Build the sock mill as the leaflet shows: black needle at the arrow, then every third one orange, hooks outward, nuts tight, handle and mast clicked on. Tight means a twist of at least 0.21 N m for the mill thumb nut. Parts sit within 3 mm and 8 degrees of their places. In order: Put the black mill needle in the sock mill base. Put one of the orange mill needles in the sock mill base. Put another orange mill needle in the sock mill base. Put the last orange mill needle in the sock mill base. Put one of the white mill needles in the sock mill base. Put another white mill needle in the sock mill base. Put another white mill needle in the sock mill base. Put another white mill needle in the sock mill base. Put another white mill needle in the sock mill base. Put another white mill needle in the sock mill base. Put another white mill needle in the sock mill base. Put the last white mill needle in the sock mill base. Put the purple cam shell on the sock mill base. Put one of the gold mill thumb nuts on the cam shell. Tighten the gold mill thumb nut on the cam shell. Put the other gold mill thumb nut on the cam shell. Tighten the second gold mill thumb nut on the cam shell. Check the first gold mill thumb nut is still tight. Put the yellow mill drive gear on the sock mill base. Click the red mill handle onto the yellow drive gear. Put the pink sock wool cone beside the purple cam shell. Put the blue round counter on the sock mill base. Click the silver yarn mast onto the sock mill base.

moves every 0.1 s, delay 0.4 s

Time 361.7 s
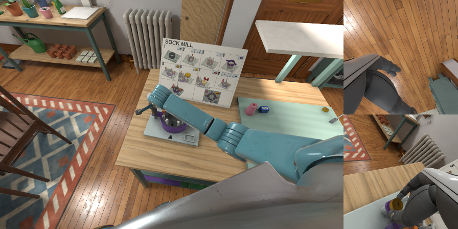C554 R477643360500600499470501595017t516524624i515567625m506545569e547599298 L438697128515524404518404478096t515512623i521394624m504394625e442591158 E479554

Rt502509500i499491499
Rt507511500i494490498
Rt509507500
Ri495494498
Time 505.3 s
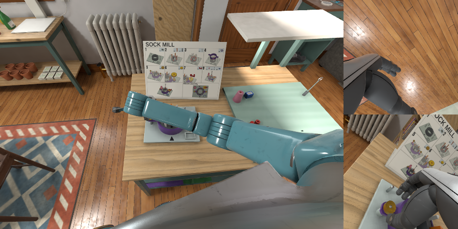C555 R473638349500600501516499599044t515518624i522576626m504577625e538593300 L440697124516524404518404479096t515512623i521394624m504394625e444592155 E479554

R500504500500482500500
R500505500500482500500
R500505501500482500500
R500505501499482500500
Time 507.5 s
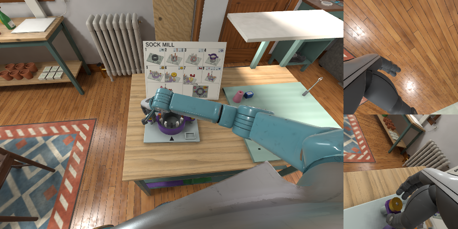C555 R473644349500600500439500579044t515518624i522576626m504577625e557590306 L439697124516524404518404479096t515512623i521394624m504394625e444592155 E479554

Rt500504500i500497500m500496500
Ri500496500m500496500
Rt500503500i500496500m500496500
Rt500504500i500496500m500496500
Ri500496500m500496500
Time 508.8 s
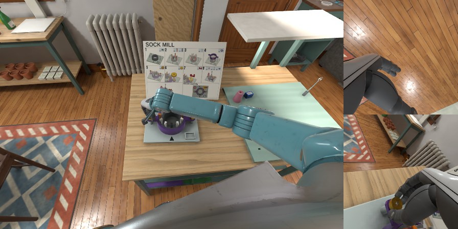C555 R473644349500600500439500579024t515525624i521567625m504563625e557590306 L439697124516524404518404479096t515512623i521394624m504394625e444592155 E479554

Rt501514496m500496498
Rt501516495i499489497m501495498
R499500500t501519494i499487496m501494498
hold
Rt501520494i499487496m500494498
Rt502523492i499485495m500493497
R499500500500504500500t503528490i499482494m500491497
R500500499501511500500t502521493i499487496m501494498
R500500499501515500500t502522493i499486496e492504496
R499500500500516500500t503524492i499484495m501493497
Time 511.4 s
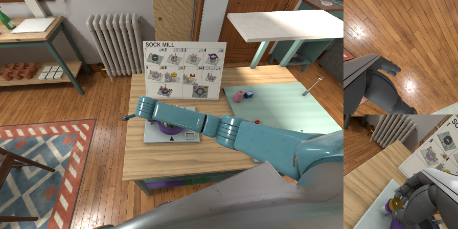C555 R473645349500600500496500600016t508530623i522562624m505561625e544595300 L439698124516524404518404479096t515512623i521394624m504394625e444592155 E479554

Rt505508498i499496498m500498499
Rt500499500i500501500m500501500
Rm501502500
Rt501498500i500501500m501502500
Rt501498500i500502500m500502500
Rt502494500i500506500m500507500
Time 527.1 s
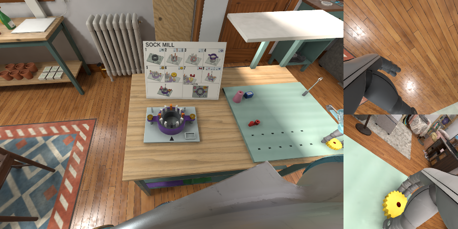C555 R685656323501600500599499484060t515508625i521584625m504583625e615579276 L439698124516524404518404479096t515512623i521394624m504394625e444592155 E479554

Rt500509499i500496499m500498499
Rt501518498i500492499m500494499
Rt501522497i500488498m500493498
Rt501519498m500493499
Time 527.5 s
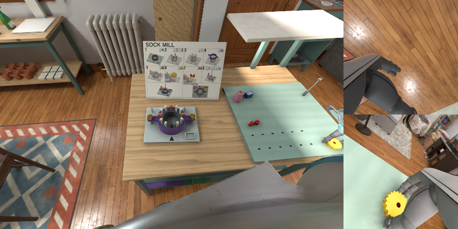C555 R685656323500600500599499484055t515509625i521579626m504579625e615579276 L439698124516524404518404479096t515512623i521394624m504394625e444592155 E479554

Rt501521497i499486498m500490498
hold
hold
R500490500
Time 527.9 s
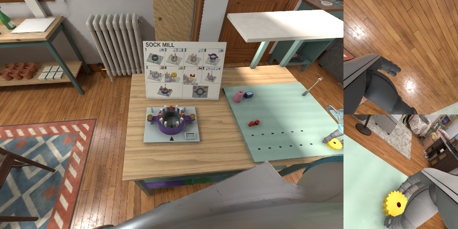C555 R685656323501600500599499484052t515512624i522579625m504580625e615579276 L439698124516524404518404479096t515512623i521394624m504394625e444592155 E479554

R497480501500499500500
R488476503500498500500e513493474
R477478506500497500500
R462482511500494500500
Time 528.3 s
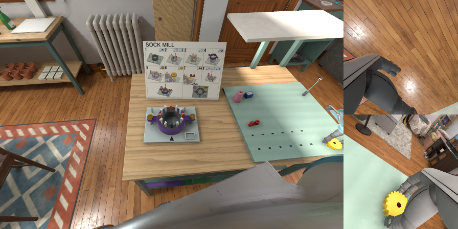C555 R685655323500600500599500484052t515512624i521578625m504579625e615579276 L439698124516524404518404479096t515512623i521394624m504394625e444592155 E479554

R449485514500490501500
R443488515500486501500
R442490516500482501500
R442492517500479501500e501500488
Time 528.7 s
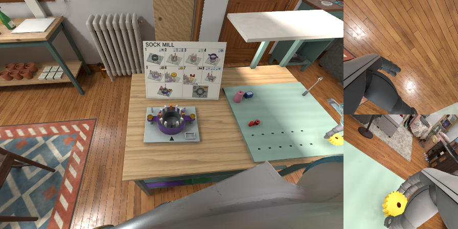C554 R680643326501600500599499487052t515512624i521578625m504579625e621575268 L440695128515524404518404478096t515512623i521394624m504394625e445589159 E479554

R441494517499476501500e502497492
R441494517499474501500e502497495
R441495517500473501500e502497498
R441495517500473501500e502497502
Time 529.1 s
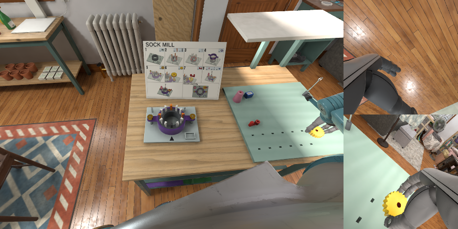C555 R654640331501600501599499511052t515512624i521578625m504579625e619579257 L439698124516524404518404479096t515512623i521394624m504394625e444592155 E479554

R441495517500472501500e503495507
R441495518500472501500
R441495517500472501500
R441494518500472501500
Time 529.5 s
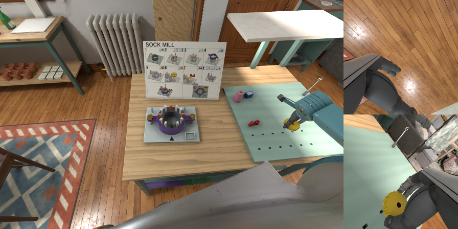C555 R629638338501600500588499547052t515512624i521578625m504579625e620578254 L439698124516524404518404479096t515512623i521394624m504394625e444592155 E479554

R441494517500472501500e500494524
R441494517500472501500
R441494517500472501500
R441494518500472501500
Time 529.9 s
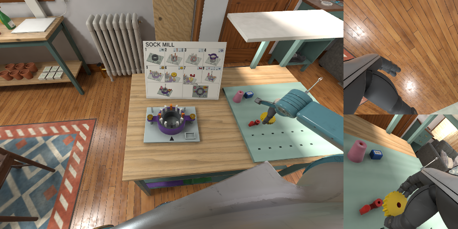C555 R604635344501600500563500578052t515512624i521578625m504579625e621576259 L439697124516524404518404479096t515512623i521394624m504394625e444592155 E479554

R442494518500473501500
R442494518501473501500
R441495518501473501500
R440495518500474501500
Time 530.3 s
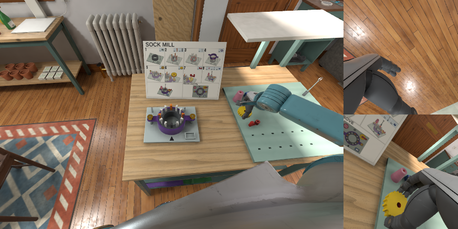C555 R578633351501600500526500597052t515512624i521578625m504579625e620575270 L439697124516524404518404479096t515512623i521394624m504394625e444592155 E479554

R441496518500476500500
R441497518500479500500
R441499517501483501500
R443503517501488501500
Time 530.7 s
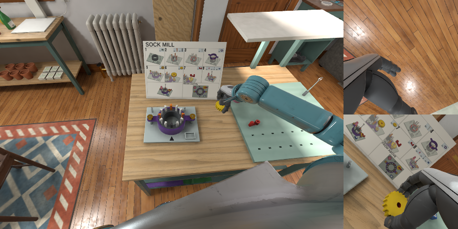C555 R553631358500600500487500599052t515512624i521578625m504579625e612580282 L439697124516524404518404479096t515512623i521394624m504394625e444592155 E479554

R448509515500492501500
R465517510500495501500
R483524505
R495525502
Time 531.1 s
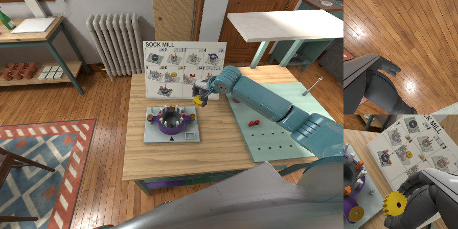C555 R528630365500600500460500591052t515512624i521578625m504579625e596587294 L439697124516524404518404479096t515512623i521394624m504394625e444592155 E479554

R500523500501500500500
R501514500
hold
hold
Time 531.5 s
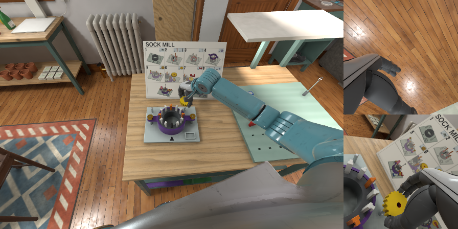C555 R515638368500600499454501589052t515512624i521578625m504579625e582591299 L440697124516524404518404479096t515512623i521394624m504394625e444592155 E479554

hold
R500501500
R500502500
R500502500
R500502500501500500500t500521497
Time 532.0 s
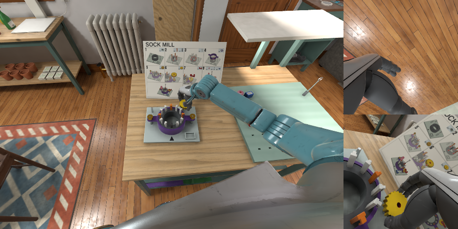C555 R515643369500600500454500589052t515512624i521578625m504579625e580593298 L439697124516524404518404479096t515512623i521394624m504394625e444592155 E479554

R500504500
R499505500
R500505500
R500505500
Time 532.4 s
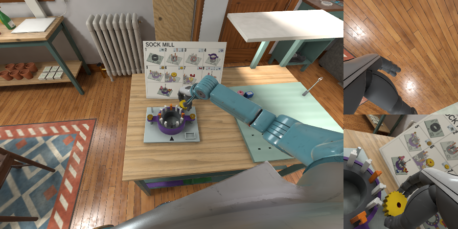C555 R515644369500600500454500589052t515512624i521578625m504579625e580593298 L439697124516524404518404479096t515512623i521394624m504394625e444592155 E479554

R500505500
R500504500
R500503500
R500503500
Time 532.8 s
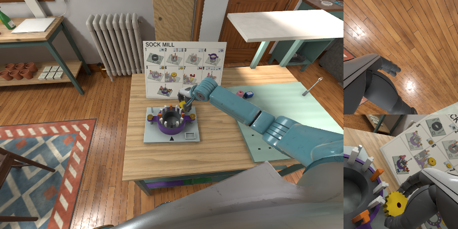C555 R515646369500600501454499589052t515512624i521578625m504579625e580594297 L439697124516524404518404479096t515512623i521394624m504394625e444592155 E479554

R500503500
R500503500
R500504500
R500505500
